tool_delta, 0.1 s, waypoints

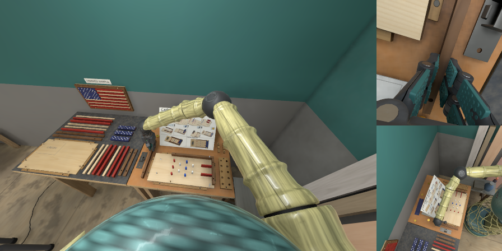R -272 796 541, 0 100 -1, -99 0 11, 13. Base. Camera 1678, 0 72 69, 100 0 0

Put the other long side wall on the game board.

R501500494500500500487 B500500500
